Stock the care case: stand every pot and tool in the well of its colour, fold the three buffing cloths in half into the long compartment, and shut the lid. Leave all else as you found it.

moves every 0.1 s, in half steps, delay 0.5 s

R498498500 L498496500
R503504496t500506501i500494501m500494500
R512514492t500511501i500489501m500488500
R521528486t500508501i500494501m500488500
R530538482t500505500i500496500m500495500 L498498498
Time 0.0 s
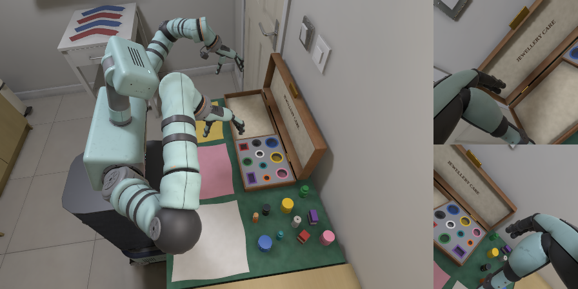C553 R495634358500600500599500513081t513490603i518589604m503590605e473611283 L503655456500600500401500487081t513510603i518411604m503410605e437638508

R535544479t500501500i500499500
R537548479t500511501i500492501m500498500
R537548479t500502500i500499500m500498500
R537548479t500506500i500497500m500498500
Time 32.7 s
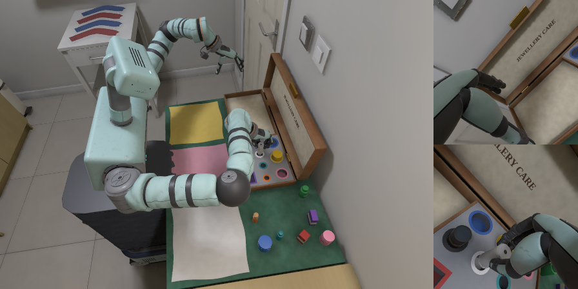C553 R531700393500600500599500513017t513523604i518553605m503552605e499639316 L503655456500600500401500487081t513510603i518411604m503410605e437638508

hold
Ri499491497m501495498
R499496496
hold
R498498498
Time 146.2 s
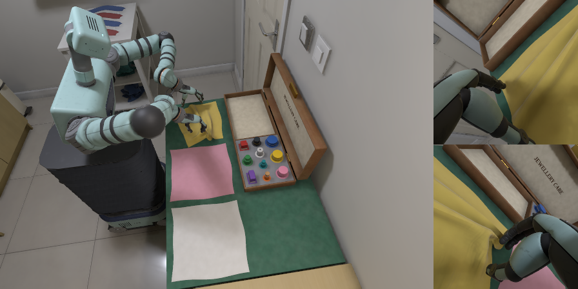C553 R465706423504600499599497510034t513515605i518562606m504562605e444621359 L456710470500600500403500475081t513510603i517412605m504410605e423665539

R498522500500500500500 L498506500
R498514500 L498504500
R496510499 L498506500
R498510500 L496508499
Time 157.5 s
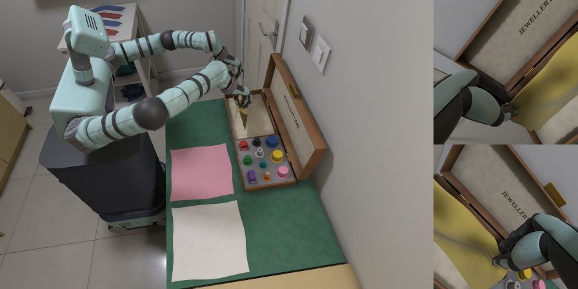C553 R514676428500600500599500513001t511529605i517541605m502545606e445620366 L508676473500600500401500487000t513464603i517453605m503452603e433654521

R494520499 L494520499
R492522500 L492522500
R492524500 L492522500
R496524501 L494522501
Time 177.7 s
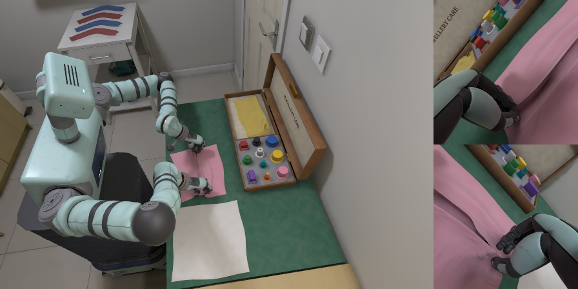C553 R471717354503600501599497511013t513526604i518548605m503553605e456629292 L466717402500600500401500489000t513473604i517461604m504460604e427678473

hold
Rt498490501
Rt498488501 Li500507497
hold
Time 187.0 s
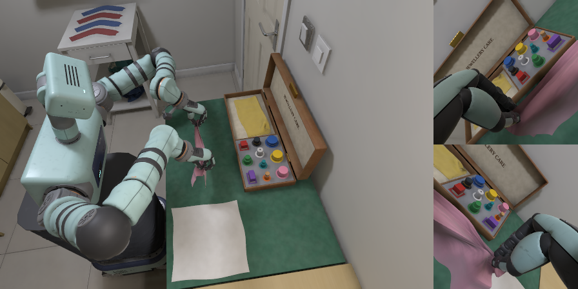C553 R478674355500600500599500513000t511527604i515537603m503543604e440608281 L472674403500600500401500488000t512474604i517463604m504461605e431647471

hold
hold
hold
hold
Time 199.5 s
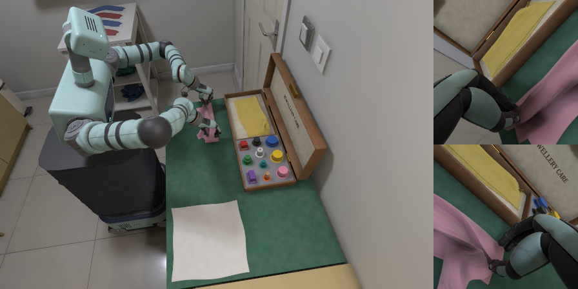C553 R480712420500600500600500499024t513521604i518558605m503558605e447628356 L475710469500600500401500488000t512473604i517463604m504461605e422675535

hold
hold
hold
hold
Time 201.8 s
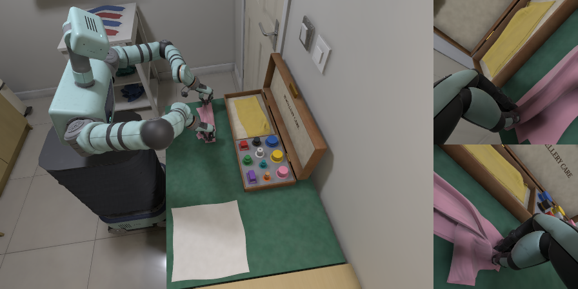C553 R476716419500600500600500499000t512531606i519542605m503541607e448631357 L475710470500600500401500488000t512473604i517463604m504461605e422675535

R500482500 L496484499
R502472500500498500500i498490496 L496476499
R502462500500494500500 L494468499
R502456500500494500500 L494462499
R504452501500494500500 L494458499
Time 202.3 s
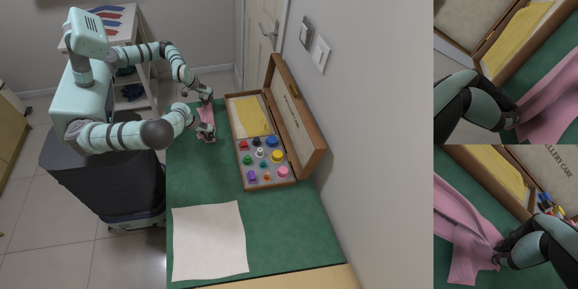C553 R476716419500600500600500499000t512531605i518541605m504541606e448631357 L475710469500600500401500488000t512473604i517463604m504461605e422675535

R506452501500494500500 L496458501
R506452501500494500500 L500458502
R506452501500494500500 L500458500
R506452501498494500500 L500458500
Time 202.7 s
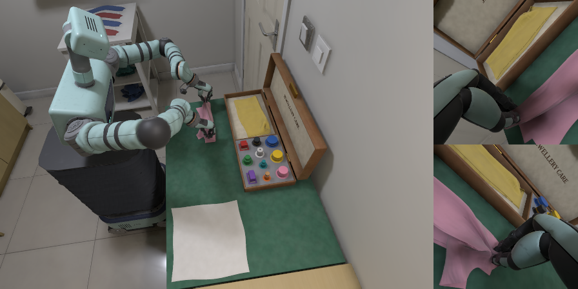C553 R477710419500600500600500502000t512531605i518541605m504541606e447628355 L474705469500600499401500488000t512473604i517463604m504461605e422672536

R506452501498494500500 L502458500
R508452502500494500500e487480493 L506458501
R510452502500494500500e487480493 L510458502
R512454500500496500500e490486498 L512460502
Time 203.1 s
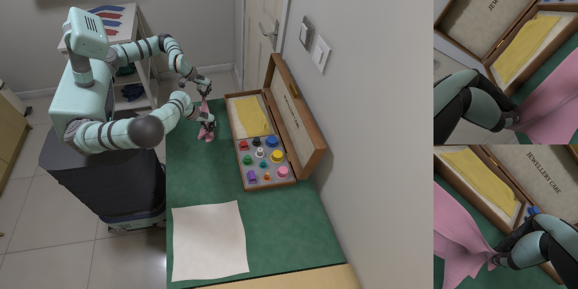C553 R479700419500600500600500506000t512531605i518541605m504541606e443622352 L474696470500600500401500488000t512473604i517463604m504461605e423666536

R516456501e492488498 L512462502
R520456504 L516462501
R520458504 L518464502
R520458502 L518464504
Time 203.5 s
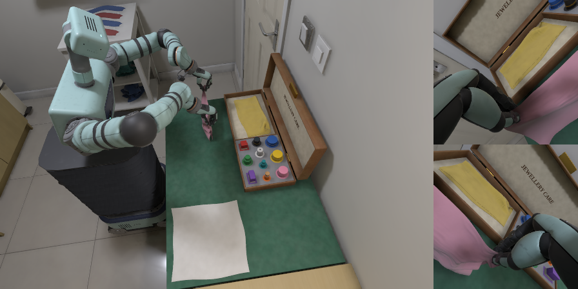C553 R481690420500600500599500511000t512531605i518541605m504541606e440617350 L476687470500600500401500488000t512473604i517463604m504461605e424660535

R520460502 L516466503e509494486
R518464504 L514468501
R514470503500498498500 L512474500
R510478500 L508480502
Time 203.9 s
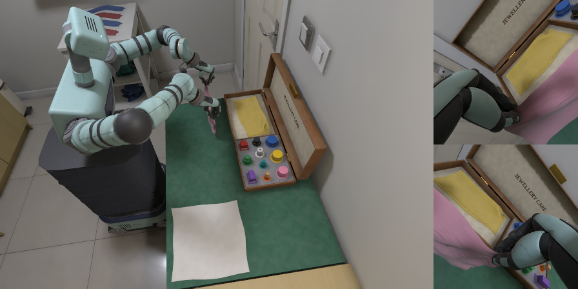C553 R485681420499600500599501512000t512531605i518541605m504541606e438614350 L479679470500600499401500488000t512473604i517463604m504461605e425655534

R504486499 L502486500
hold
R498496500
L498498500
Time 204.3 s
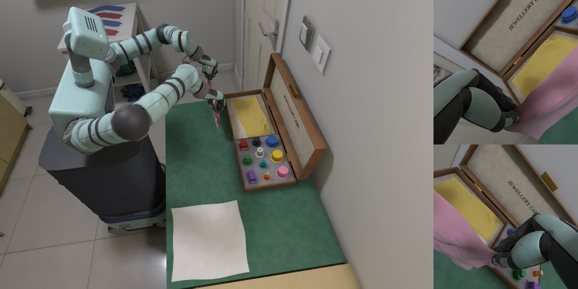C553 R489673421499600500599501512000t512531605i518541605m504541606e437612351 L483673471500600499401499488000t512473604i517463604m504461605e427652532

hold
hold
hold
hold
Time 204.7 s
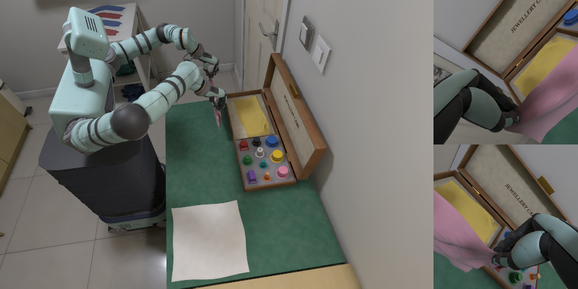C553 R490671421500600500599500513000t512531605i518541605m504541606e436611351 L484671471500600500401500488000t512473604i517463604m504461605e427651531

hold
hold
hold
hold
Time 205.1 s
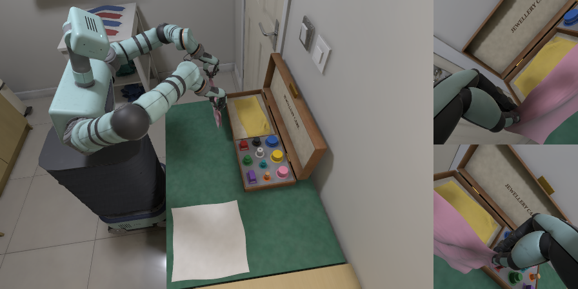C553 R491671421500600500599500513000t512531605i518541605m504541606e436611351 L484671471500600500401500488000t512473604i517463604m504461605e427651531

hold
hold
hold
hold
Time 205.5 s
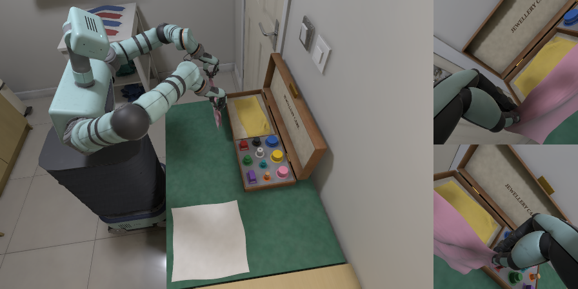C553 R491671421500600500599500513000t512531605i518541605m504541606e436611351 L484671471500600500401500488000t512473604i517463604m504461605e427651531

hold
hold
R512496502 L512496502
R526496503 L526496503
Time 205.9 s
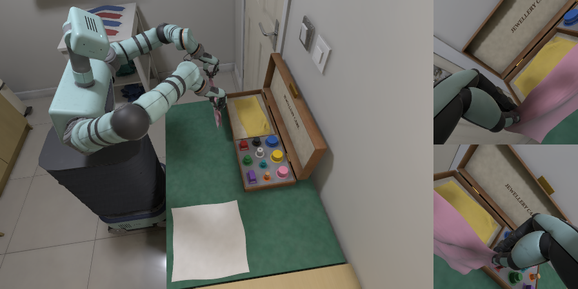C553 R491671421500600500599500513000t512531605i518541605m504541606e436611351 L484671471500600500401500488000t512473604i517463604m504461605e427651531

R540498504 L540498504
R550498506 L550496504
R556496508 L556496506
R560494508 L558496506
R560496508 L560496508
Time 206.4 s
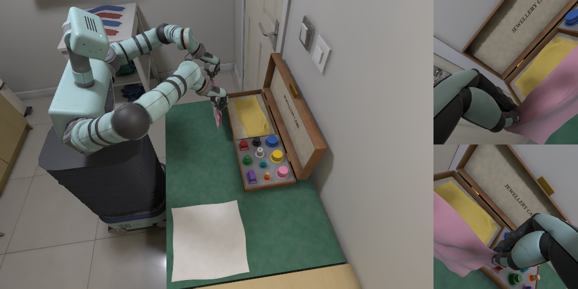C553 R493671422500600500599500513000t512531605i518541605m504541606e437611351 L486671472500600500401500488000t512473604i517463604m504461605e428652531

R560496506 L560494508
R560496506 L560494506
R560494508 L560496506
R560494508 L560496508
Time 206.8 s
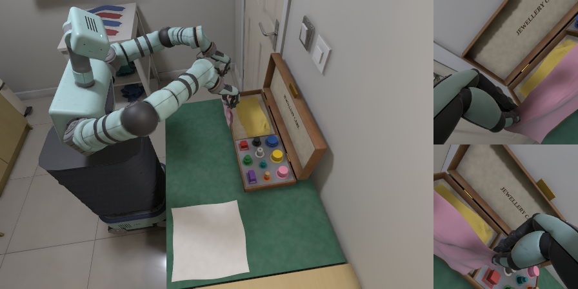C553 R504671423499600500599501513000t512531605i518541605m504541606e440614356 L498671473499600500401499488000t512473604i517463604m504461605e431653526

R560496506 L560496508
R560502508 L560500506
R558508508 L556506506
R548516506 L548514504
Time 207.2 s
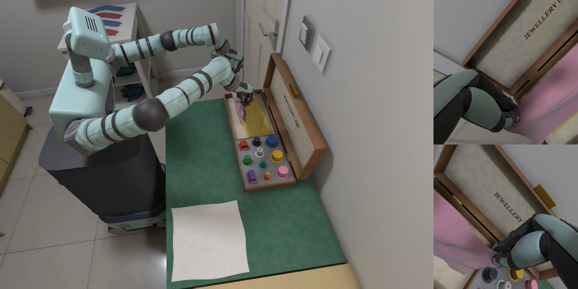C553 R518671425499600500599501513000t512531605i518541605m504541606e445619364 L512671475499600499401499488000t512473604i517463604m504461605e434653518

R536520503 L538518504
R518514502 L522512503
R502504500 L506504501e492468423
R494498499 L496498501503498496500e492480451
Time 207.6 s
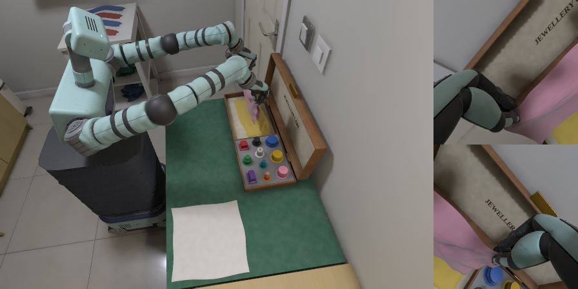C553 R532671427499600500599501513000t512531605i518541605m504541606e449627376 L526671477498600499401498488000t512473604i517463604m504461605e438650505

Re497504514 Le497496483
hold
hold
hold
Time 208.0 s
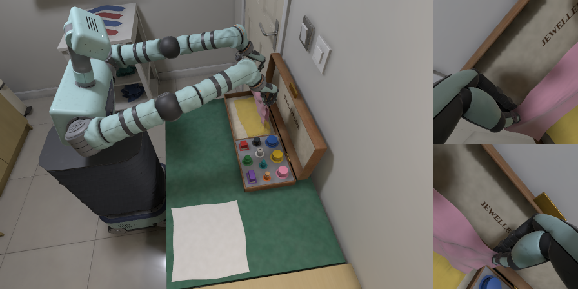C553 R540675428499600500599501513000t512531605i518541605m504541606e451636389 L535675478499600499401499488000t512473604i517463604m504461605e439644488

hold
hold
hold
hold
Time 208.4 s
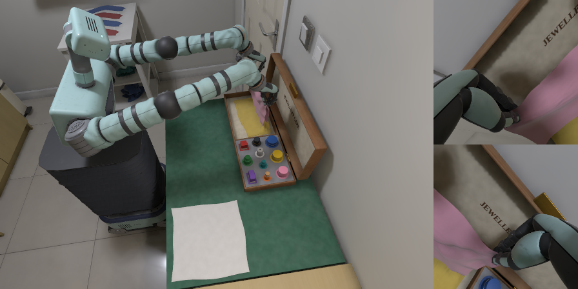C553 R540675428500600500599500513000t512531605i518541605m504541606e450636391 L535676478500600500401500487000t512473604i517463604m504461605e438641482

Le497498495
hold
L488498500
hold
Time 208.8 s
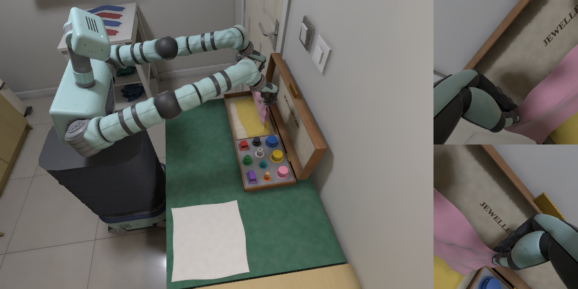C553 R540675428500600500599500513000t512531605i518541605m504541606e450636391 L535675477500600500401500487000t512473604i517463604m504461605e438641482

hold
hold
hold
R490504498 L492504498e509546543
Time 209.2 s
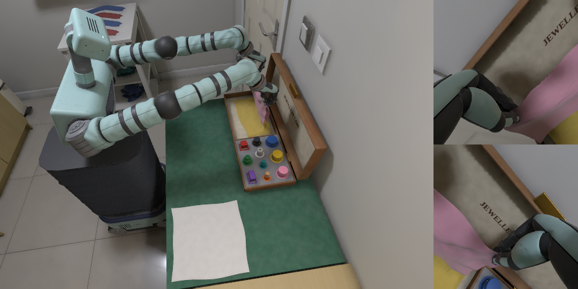C553 R540675428500600500599500513000t512531605i518541605m504541606e450636390 L535676478500600500401500487000t512473604i517463604m504461605e438640481

R488508498500500498500 L488508500e513574574
R488512498 L481520502500502500500e507568563
R488514498500502498500 L483516505498500498500e500550537
R484516497 L482516500499500496500e499544526
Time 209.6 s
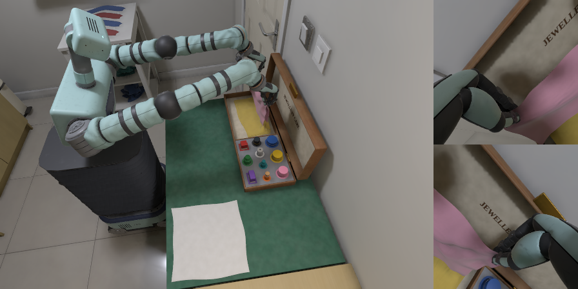C553 R540675428500600500599500513000t512531605i518541605m504541606e450636390 L535675477500600500401500487000t512473604i517463604m504461605e437639480

R480518496500500498500 L478518497
R480516496501500496500 L478518497500500498500
R480516496 L480518498500500498500
R480516496500500498500 L482516498
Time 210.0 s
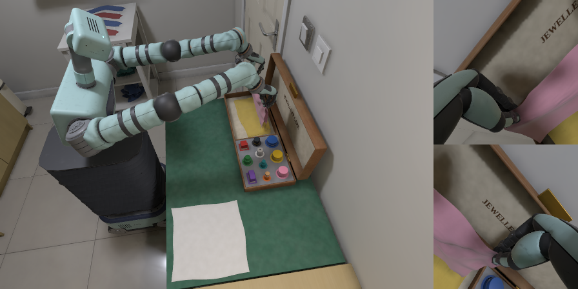C553 R539678428501600500599499513000t512531605i518541605m504541606e451635387 L534678478501600501401501488000t512473604i517463604m504461605e440650491

R480514498 L482516498500500498500
R482512498500498498500 L482514498
R484512499 L482510498
R486508497 L486506499498500500500
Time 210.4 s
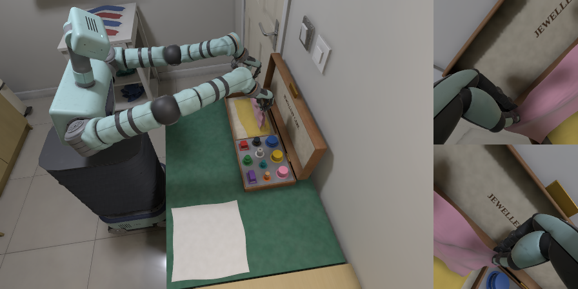C553 R536682427503600500599497512000t512531605i518541605m504541606e451632381 L531683477503600501401503487000t512473604i517463604m504461605e439660498

R490504498 L490506500
hold
hold
hold
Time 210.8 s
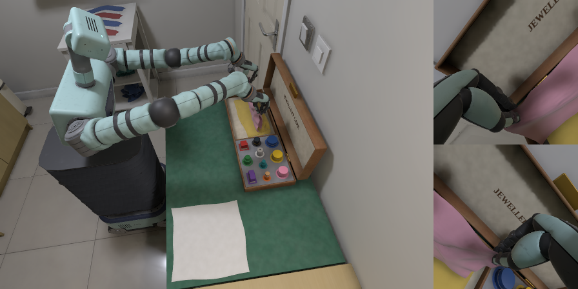C553 R533686427505600500599495513000t512531605i518541605m504541606e450630377 L528686477505600501401505487000t512473604i517463604m504461605e438667502

hold
hold
hold
R498490500501500496500 L498490500501500496500
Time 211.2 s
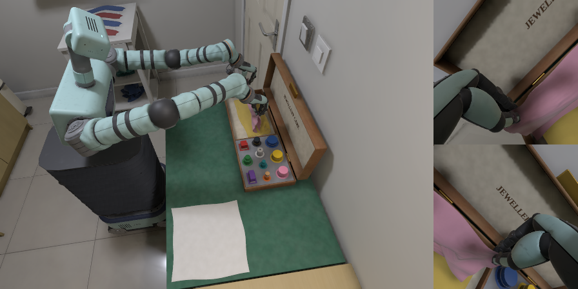C553 R532687427505600500599495513000t512531605i518541605m504541606e450630376 L526688477505600500401505487000t512473604i517463604m504461605e437669504

R500484498501502494500 L500482498
R502478498501502494500 L502476498501500494500
R505472497501500494500 L503472496502500492500
R507470497502500492500 L505470497502502492500
R509470498500500490500 L507470497502502492500
R513474499500500490500 L511472498500500490500
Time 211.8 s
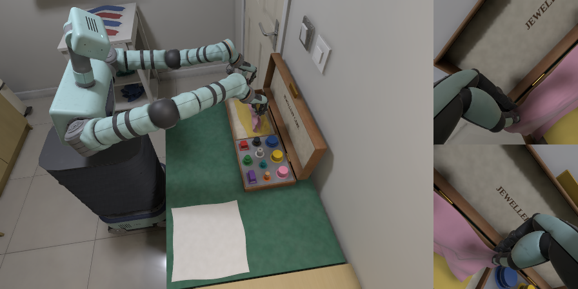C553 R532687427506600501599494513000t512531605i518541605m504541606e450629375 L527687477506600501401506487000t512473604i517463604m504461605e437669504

R518478500502500490500 L516476499500500488500
R522484503502500490500 L522484503502500490500
R524488503500500490500 L524488503502500490500
R524490503500500490500 L524488503500500490500
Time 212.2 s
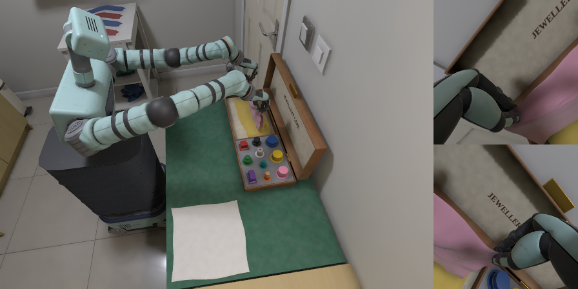C553 R534682426511599502599489512000t512531605i518541605m504541606e449628375 L528682476510599502401511488000t512473604i517463604m504461605e437667504

R524490503502500490500 L523490505500500490500
R518498502502500490500 L518498504502500490500
R510510500502500492500 L510508502502500492500
R502520500 L500518500
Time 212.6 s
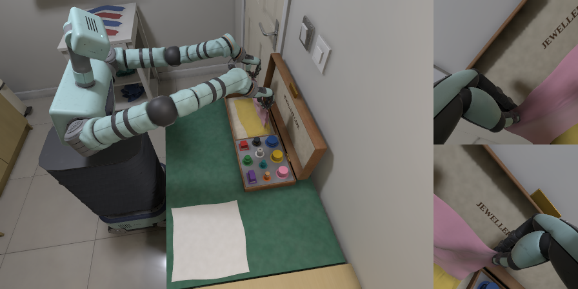C553 R539678427518598503598482512000t512531605i518541605m504541606e450628377 L533678476517598502402518488000t512473604i517463604m504461605e438663502

R492524498 L492524498
R480522498 L480522498
R470516496 L472516498
R468512495 L470512498
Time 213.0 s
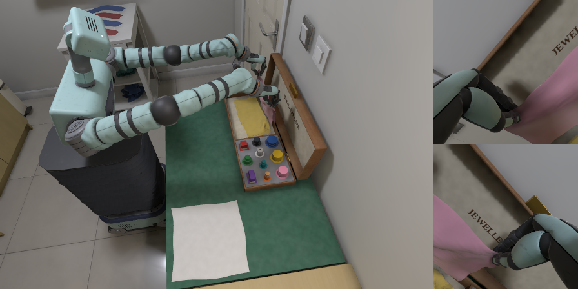C553 R545677427524597503596476512000t512531606i518541605m504541606e451632380 L539677477524597503404524488000t512473604i517463604m504461605e439661499

R468510497 L470512498
R472510496 L472512496e494518517
R476510497 L476510497
R480506498 L482506498
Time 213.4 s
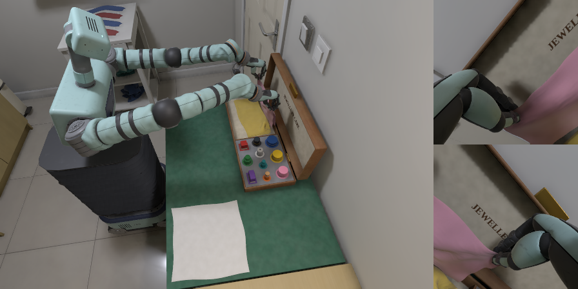C553 R545682427526597504596474512000t512531605i518541605m504541606e451633379 L539682477526597504404526488000t512473604i517463604m504461605e438666501

R486502499 L486502499
R490500498
hold
hold
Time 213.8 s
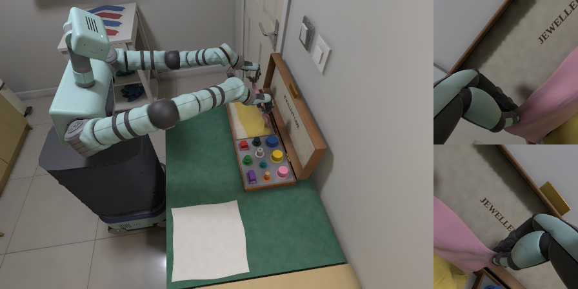C553 R539685427526596504596473512000t512531606i518541605m504541606e450629374 L533685476526596504404527488000t512473604i517463604m504461605e436672507

hold
hold
hold
R502496500 L500498500
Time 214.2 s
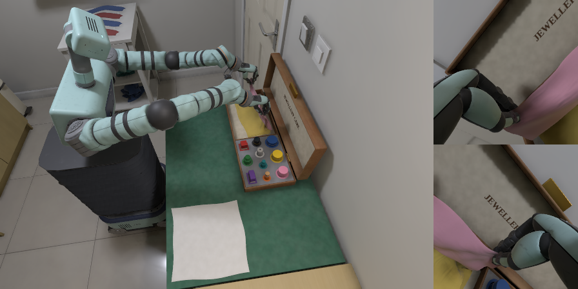C553 R536687427526596504596474512000t512531606i518541605m504541606e450628373 L530687476526596503404526488000t512473604i517463604m504461605e435674508

R508496500 L506498501
R512498500 L512498500
R516498503 L514498501
R518500504 L510504500
R516504501 L504512501
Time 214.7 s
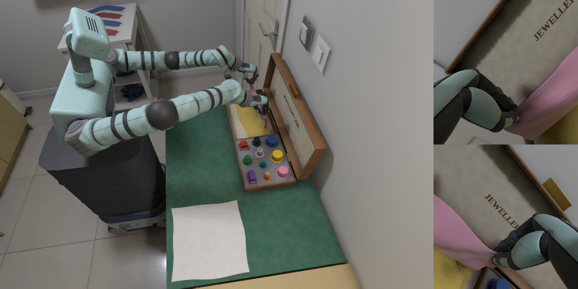C553 R536687426526597504596474512000t512531606i518541605m504541606e450628373 L530687476526597504404526488000t512473604i517463604m504461605e435674508

R508510500 L496516501
R498516500 L490518500
R490518500 L486516499
R486516499 L484512499
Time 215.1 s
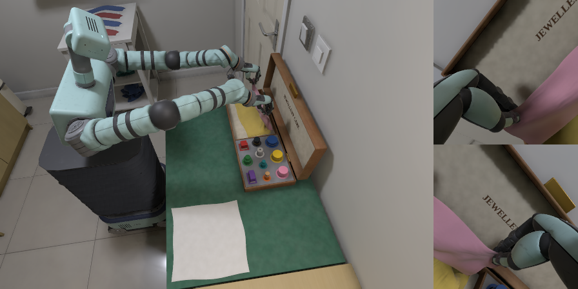C553 R540687427526597504596474512000t512531606i518541605m504541606e450631375 L534688476526597504404526488000t512473604i517463604m504461605e436672506

R484514497 L484512499
R484512497 L486510497
R488508498 L490506498
R490504498 L492502500
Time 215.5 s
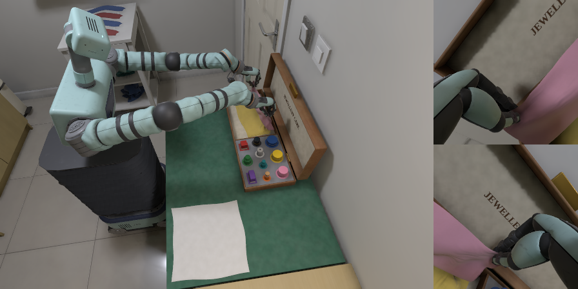C553 R542690427526597504596474512000t512531605i518541605m504541606e452634377 L533692476526597504404526488000t512473604i517463604m504461605e436674506

hold
L496498499
hold
hold
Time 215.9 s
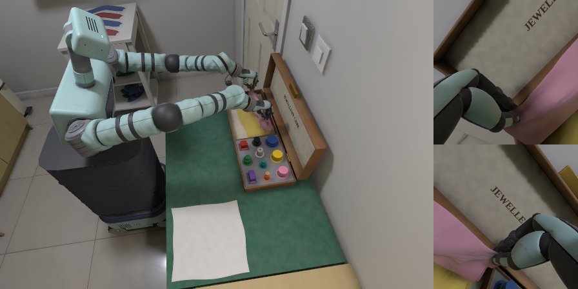C553 R540694427526596504596474512000t512531605i518541605m504541606e452634376 L531695476526597504404526488000t512473604i517463604m504461605e434678508

hold
R498492500 L498490500
R500486500 L502484500
R502480500 L504480501
R504476501 L504478501
R504474501 L506476501
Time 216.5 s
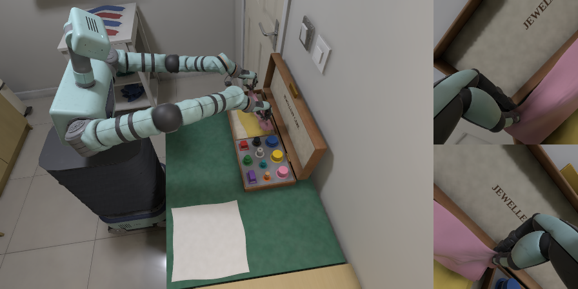C553 R539695427526597504596474512000t512531605i518541605m504541606e452634375 L530696476526597504404526488000t512473604i517463604m504461605e434678509

R506474501 L508474500
R510478500 L512478500
R515484499 L516484503
R518492502 L520490504
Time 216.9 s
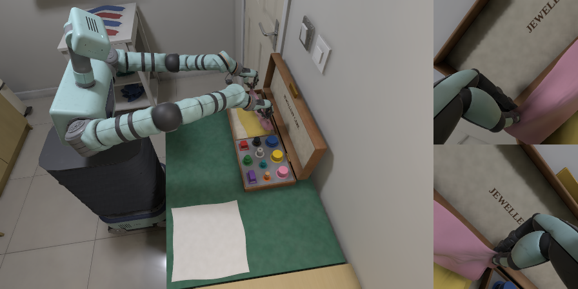C553 R540692427526597504596474512000t512531605i518541605m504541606e451634376 L531693476526597504404526488000t512473604i517463604m504461605e435677508

R520496504 L522496503
R518504502 L516502501
R512510500 L510508502
R500516500 L500514500
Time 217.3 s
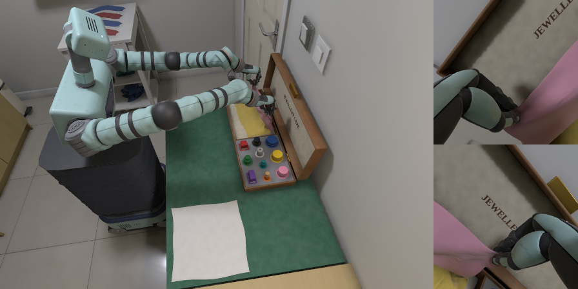C553 R543688427526597504596474512000t512531605i518541605m504541606e451633377 L535689476526597503404526488000t512473604i517463604m504461605e436673506

R492518498 L492518498
R484518497498500498500 L486518499
R480516496 L480516498
R478514497 L476514497
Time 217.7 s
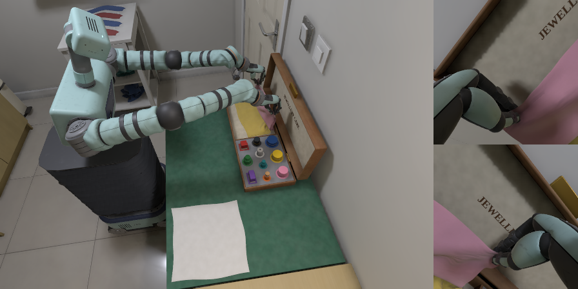C553 R548688428525597504596474512000t512531605i518541605m504541606e452639382 L539689477526597503404526488000t512473604i517463604m504461605e438669501

R476514499 L476512499
R476512497 L480512500
R480510496 L482510498
R484508497 L486506497
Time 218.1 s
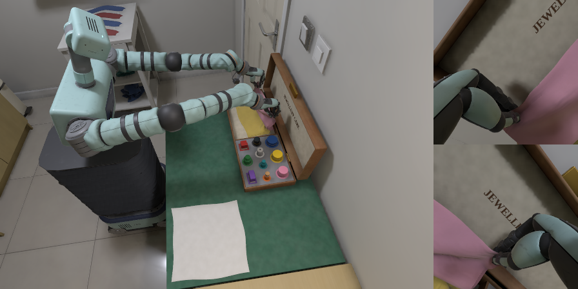C553 R547693428526596503596474512000t512531605i518541605m504541606e453640382 L538694477526596504404526488000t512473604i517463604m504461605e437671502

R488504498 L488504500
R492500498 Le500496502
hold
hold
